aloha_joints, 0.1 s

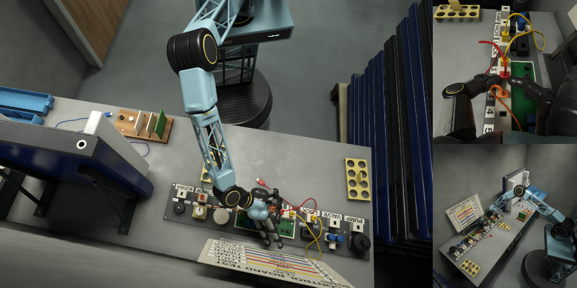R joints 29 66 27 79 40 43 -28, 901 31 72, 27 73 -63, 94 -35 0, 12, tips 0 -19 158, 30 125 157, 0 16 162, -30 125 157. Torso joints 466. Base. Camera 993 -209 1140, -36 3 -93, 15 99 -3
[0.505, 1.150, 0.474, 1.376, 0.702, 0.745, -0.495, 0.08, 0.000, -0.019, 0.158, 0.030, 0.125, 0.157, 0.000, 0.016, 0.162, -0.030, 0.125, 0.157, 0.466, 0.000, 0.000, 0.000]

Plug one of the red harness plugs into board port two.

[0.504, 1.160, 0.474, 1.371, 0.702, 0.742, -0.499, 0.00, 0.000, -0.001, 0.146, 0.030, 0.126, 0.156, 0.000, -0.015, 0.140, -0.030, 0.127, 0.156, 0.465, 0.000, 0.000, 0.000]
